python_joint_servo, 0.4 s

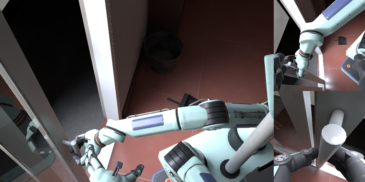R joints -86 72 -21 59 7 35 80, 299 606 1077, 26 61 -75, 93 -38 0, 8, tips 0 -12 173, 15 9 177, -15 29 179. L joints 13 -51 -37 104 -33 114 -44, 114 486 1318, 66 -34 -67, -62 -75 -23, 152, tips 0 92 177, 15 -91 178, -15 -91 178. Torso joints 532. Camera -207 555 2275, 48 -23 -85, -43 -90 0
right.servo_j([-1.496, 1.249, -0.372, 1.030, 0.125, 0.608, 1.404])
right.gripper.move(0.008)
right.move_thumb(0.000, -0.012, 0.173)
right.move_index(0.015, 0.009, 0.177)
right.move_middle(-0.015, 0.029, 0.179)
left.servo_j([0.221, -0.898, -0.639, 1.818, -0.584, 1.991, -0.768])
left.gripper.move(0.152)
left.move_thumb(0.000, 0.092, 0.177)
left.move_index(0.015, -0.091, 0.178)
left.move_middle(-0.015, -0.091, 0.178)
torso.move(0.532)

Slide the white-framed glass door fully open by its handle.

right.servo_j([-1.498, 1.197, -0.353, 1.130, 0.144, 0.540, 1.396])
right.gripper.move(0.045)
right.move_thumb(0.000, -0.033, 0.176)
right.move_index(0.015, 0.038, 0.177)
right.move_middle(-0.015, 0.040, 0.179)
left.servo_j([0.221, -0.897, -0.638, 1.819, -0.583, 1.990, -0.768])
